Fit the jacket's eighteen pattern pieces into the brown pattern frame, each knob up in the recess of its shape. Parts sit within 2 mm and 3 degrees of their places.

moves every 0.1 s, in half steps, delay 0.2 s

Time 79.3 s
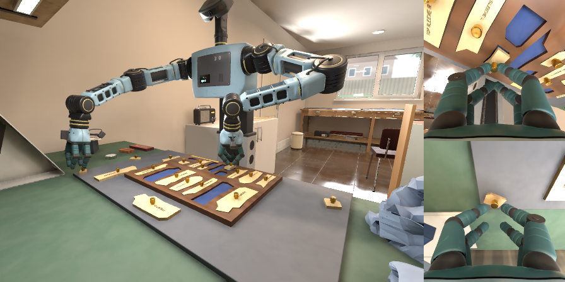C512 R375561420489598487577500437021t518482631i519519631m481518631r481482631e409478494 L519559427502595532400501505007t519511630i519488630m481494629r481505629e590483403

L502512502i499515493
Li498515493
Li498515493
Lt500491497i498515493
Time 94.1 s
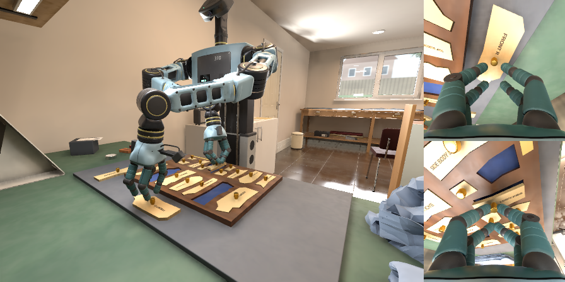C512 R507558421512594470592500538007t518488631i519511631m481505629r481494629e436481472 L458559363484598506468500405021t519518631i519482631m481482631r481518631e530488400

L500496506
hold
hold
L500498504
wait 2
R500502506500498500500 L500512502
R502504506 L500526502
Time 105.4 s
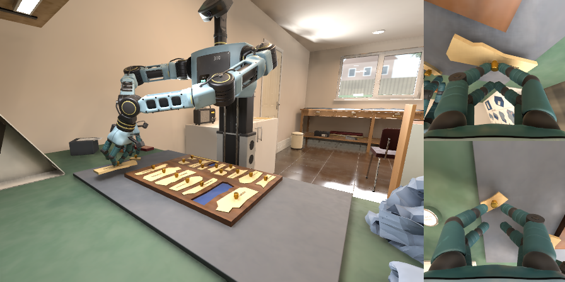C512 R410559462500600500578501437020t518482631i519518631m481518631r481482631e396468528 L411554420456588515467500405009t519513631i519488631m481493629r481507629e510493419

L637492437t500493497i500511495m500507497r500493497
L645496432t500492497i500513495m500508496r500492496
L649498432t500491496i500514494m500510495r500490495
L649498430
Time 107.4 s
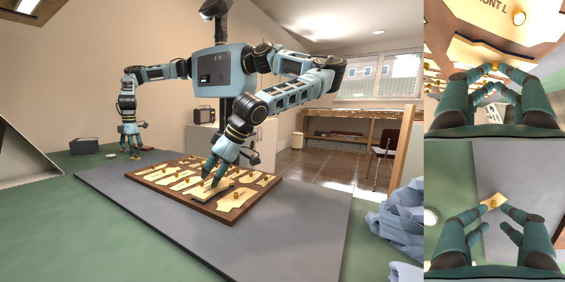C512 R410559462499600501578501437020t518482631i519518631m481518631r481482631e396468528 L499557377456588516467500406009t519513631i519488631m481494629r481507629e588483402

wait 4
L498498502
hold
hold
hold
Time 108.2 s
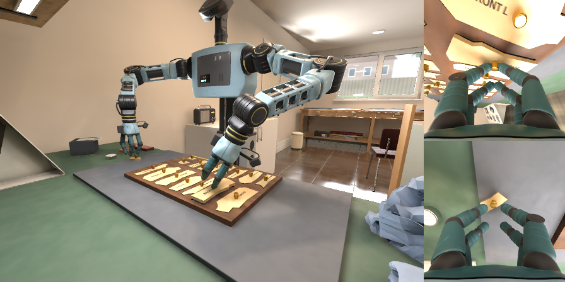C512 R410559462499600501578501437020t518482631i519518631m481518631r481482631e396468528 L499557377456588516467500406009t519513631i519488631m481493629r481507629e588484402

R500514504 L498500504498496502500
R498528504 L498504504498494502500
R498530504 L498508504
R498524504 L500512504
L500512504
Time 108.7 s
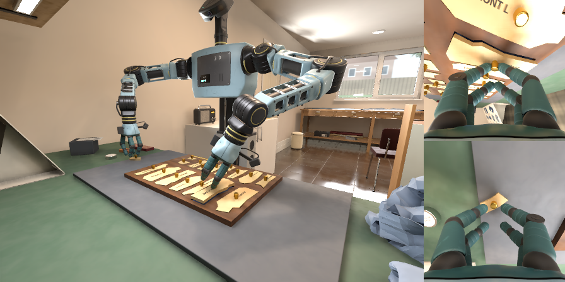C512 R410561462499600501578501437020t518482631i519518631m481518631r481482631e396469528 L499558377455588514469499405009t519513631i519488631m481493629r481507629e588484402

L502510504
L502506502
hold
hold
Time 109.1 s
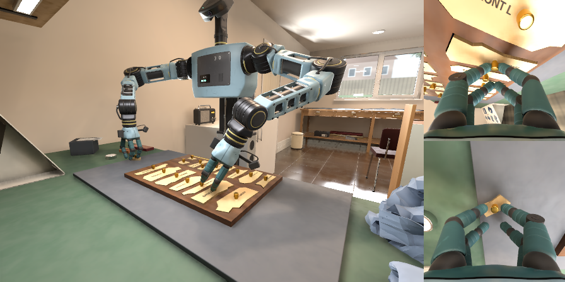C512 R409564462499600501578501437020t518482631i519518631m481518631r481482631e396470527 L499560377455588514470499405009t519513631i519488631m481493629r481507629e588485402

L500500502
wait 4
R500500502
hold
hold
Rt500504500i500494500m500495500r500504500 L500498502t500498499i500503499m500501499r500499499
Lt500501500i500501500m500499500r500499500
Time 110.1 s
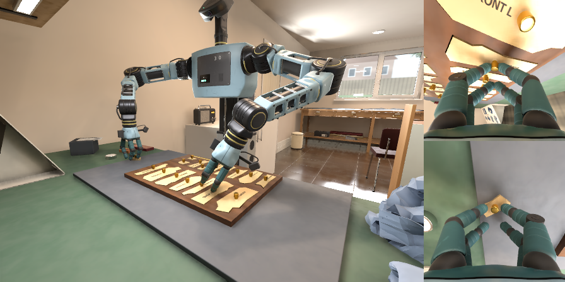C512 R409564462499600500578501437020t518482631i519518631m481518631r481482631e396471527 L499560377455588514470499405009t519513631i519488631m481493629r481507629e588485402

R500498502t500504500r500504500 L500496502t500502500i500498500m500498500r500502500
Rt500504500i500495500m500495500r500504500 L500492502t500504500i500496500m500496500r500505500
Rt500504500r500504500 L500476502t500505500i500494500m500492501r500508501
Rt500501499i500496498m500497499r500502499 L502460500t500504500m500492501r500508501
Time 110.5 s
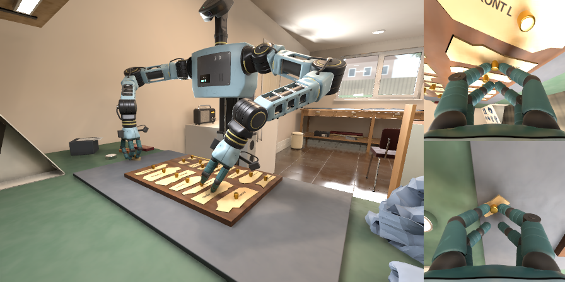C512 R409564462499600501578501437012t518486631i519513631m481514631r481486631e396471527 L499560377455588514470499405012t519515631i519487631m481492629r481508629e588485402

R500494502t500505498i500490496m500493497r500507497 L511454493t500501500m500493501r500507501
R500486502t500508496i500484492m500487494r500512494 L522456480m500495501
R500466502t500510496i500484492m500488494r500512494 L543448460r500503501
R504448502500504500500t500511496i500484493m500490495r500510496 L560436443
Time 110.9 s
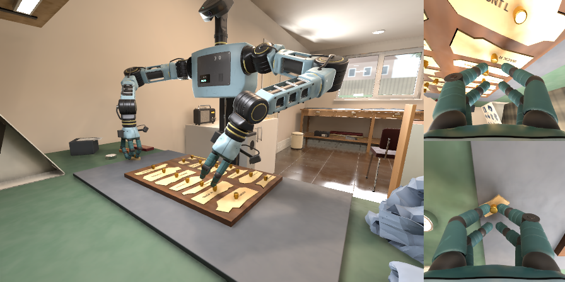C512 R409564462499600500578501437009t518487631i519511631m481508630r481491629e396470527 L500555376455588514470499405021t519519631i519482631m481484630r481516630e589483402

R518440499500514500500 L573426432
R540446493500528500500e498478494 L578422427
R573462482500550500500t500510496 L578420425
R602480476500572500500 L578420425502500500500
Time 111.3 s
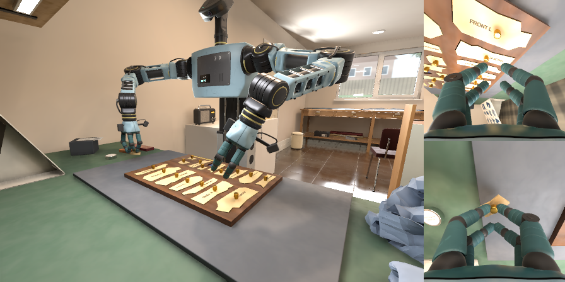C512 R411556462499600500575501434007t518488630i519511631m481505628r481494628e395468529 L509545367455588514470499405021t519518631i519481631m481482631r481518631e594477403

R624492470500586500500 L576422428
R634498471500594500500 L573424430
R640500471498596498500e521526416 L560438445
R642498473498598498500e531532409 L543452460
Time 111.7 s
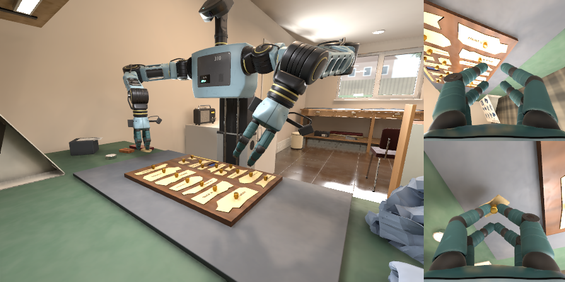C512 R427553458499600501545501411007t518488630i519511631m481505628r481494628e396468523 L522532355454588514470500405021t519518631i519481631m481482631r481518631e597472404

R644498472498598498500e538534405 L526472478
R646498472498598498500
R648500472498598500500
R650500472498598500500
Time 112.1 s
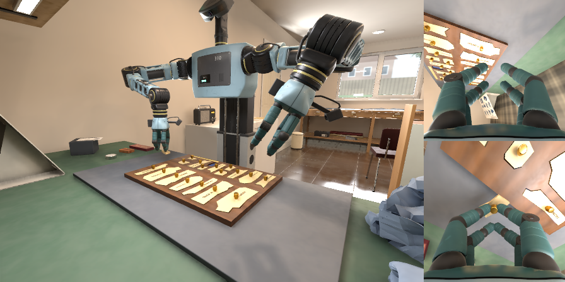C512 R449553453499600501492501400007t518488630i519511631m481505628r481494628e400472508 L529525348454588515470500405021t519518631i519481631m481482631r481518631e597470403

R652500472498598498500
R654498470498596498500e595550410
R652498470498596498500e604546417
R646500470498590498500e609542427
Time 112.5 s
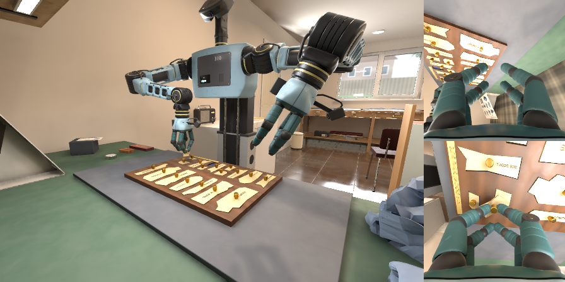C512 R474553447499600501442500419007t518488630i519511631m481505628r481494628e411481492 L529525348455588514470500405021t519518631i519481631m481482631r481518631e597470403

R620506476498574500500
R589514483498556500500
R551530490
R524540496498516498500
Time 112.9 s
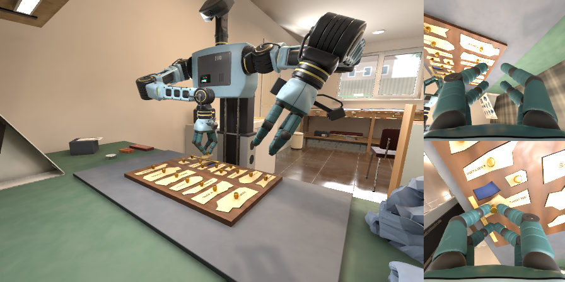C512 R496554443500600501411500454007t518488630i519511631m481505628r481494628e428488480 L529525348455588514470500405021t519518631i519481631m481482631r481518631e597470403

R506534502498506498500
R500520502
hold
hold
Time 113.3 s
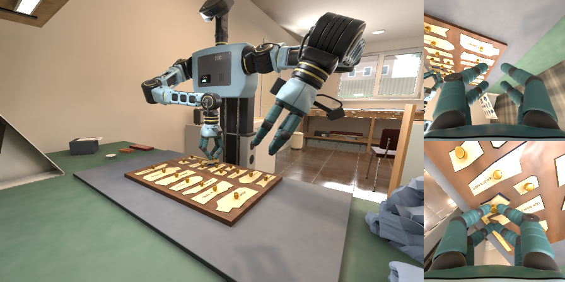C512 R501559441500600501407501463007t518488630i519511631m481505628r481494628e434492478 L529525348455588514470500405021t519518631i519481631m481482631r481518631e597470403

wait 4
R498500504 L498498504
hold
hold
hold
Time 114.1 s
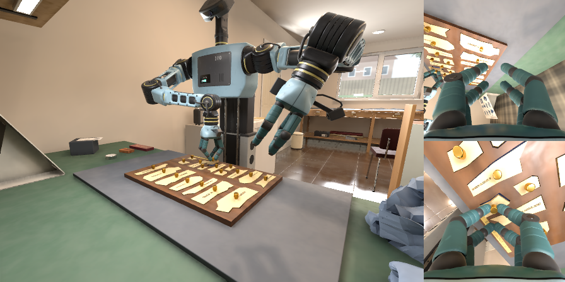C512 R501560441500600501407501464007t518488630i519511631m481505628r481494628e434492478 L529525348455588514470500405021t519518631i519481631m481482631r481518631e597470403

R498502502500502502500 L500498504
R498504500500504502500
R498508500
R498512502
R498512502
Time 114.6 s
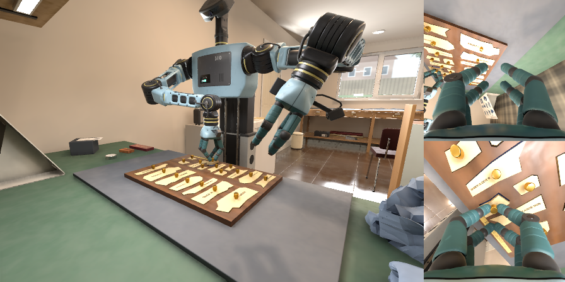C512 R500560441500600501406500465007t518488630i519511631m481505628r481494628e434492478 L529525348455588514470500405021t519518631i519481631m481482631r481518631e597470403

R498512502
hold
hold
R500500504
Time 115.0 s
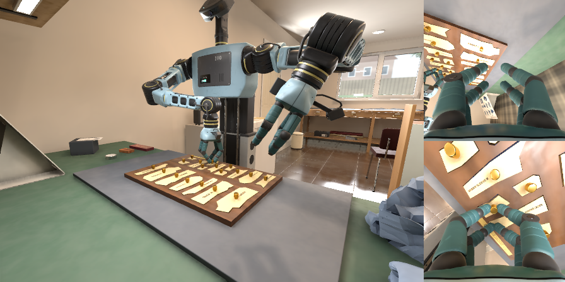C512 R500562441499600501406500465007t518488630i519511631m481505628r481494628e435493479 L529525348455588514470500405021t519518631i519481631m481482631r481518631e597470403

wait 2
Rt500505498i500491496m500496498r500504498
R500498502t500499500i500499500m500501500r500501500
R500496502t500498500i500502500m500502500r500498500
R500492502t500496500i500504500m500504500r500496500
R500478502t500496500i500504500m500504500r500495500
R496462504m500503500
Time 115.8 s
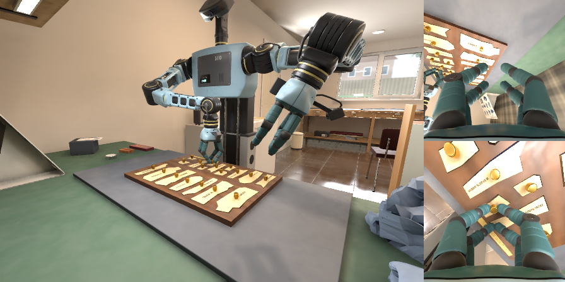C512 R500562441500600501406500465010t518486631i519512631m481507629r481493629e435493479 L529525348455588514470500405021t519518631i519481631m481482631r481518631e597470403

R483456509t500499500i500504500m500506501r500494501
R463456517t500499501m500506502r500494502e461476509
R430448530m500506502r500494502e432468528
R399438542m500505502e408458548
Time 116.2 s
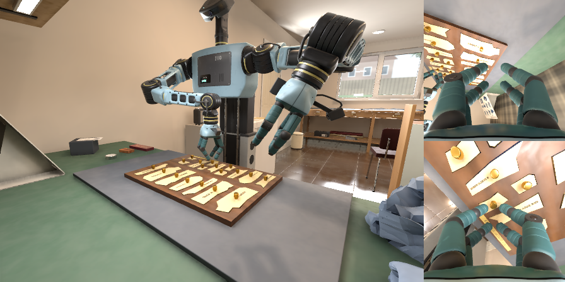C512 R500558442500600501406500465018t518482631i519516631m481511629r481488629e433492479 L529525348455588514470500405021t519518631i519481631m481482631r481518631e597470403

R380426550m500503501
R372422554
R370420557m500501500
R370420557r500499500
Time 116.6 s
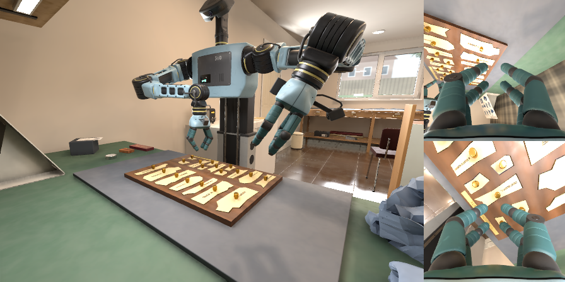C512 R486548447500600500406500465021t518482631i519518631m481517631r481483631e420486485 L529525348454588515470500405021t519518631i519481631m481482631r481518631e597470403

R372422554
R378426552502502500500e435442612
R399438544
R424454534
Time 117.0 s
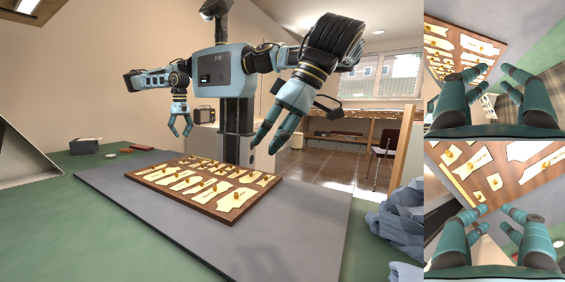C512 R465536455500600499406500465021t518482631i519519631m481518631r481482631e404478502 L529525348454588515470500405021t519518631i519481631m481482631r481518631e597470403

R455472520
hold
hold
hold
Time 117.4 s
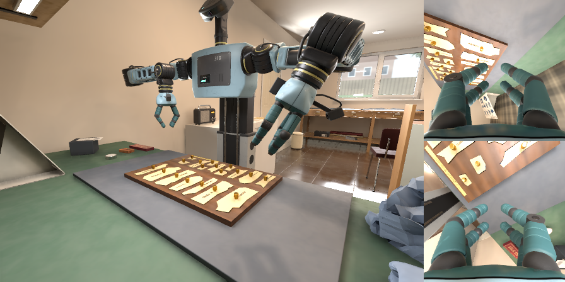C512 R451527461501600500406500466021t518482631i519519631m481518631r481482631e398471516 L529525348455588514470500405021t519518631i519481631m481482631r481518631e597470403

R498500504
hold
hold
hold
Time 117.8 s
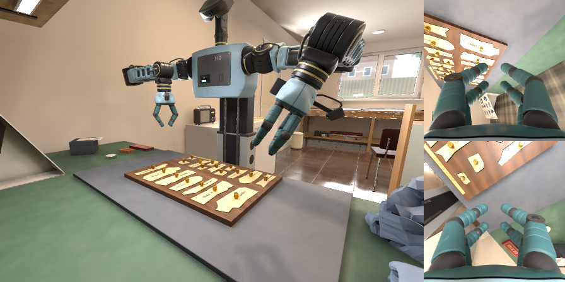C512 R451527461500600500406500466021t518482631i519519631m481518631r481482631e397471516 L529525348455588514470500405021t519518631i519481631m481482631r481518631e597470403

hold
hold
hold
hold
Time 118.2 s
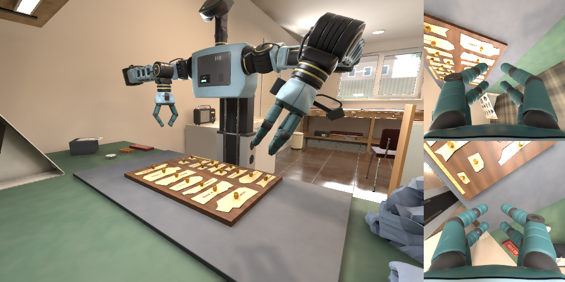C512 R451527461500600501406500466021t518482631i519519631m481518631r481482631e397471517 L529525348455588514470500405021t519518631i519481631m481482631r481518631e597470403

hold
hold
hold
hold
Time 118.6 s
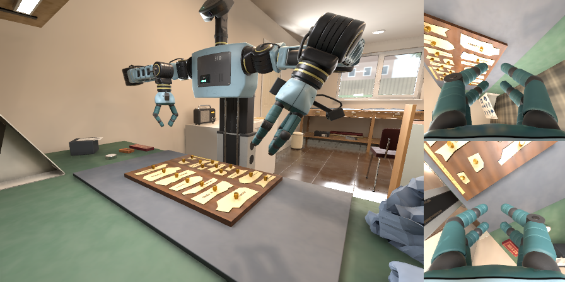C512 R451527461500600501406500466021t518482631i519519631m481518631r481482631e397471517 L529525348455588514470500405021t519518631i519481631m481482631r481518631e597470403

done
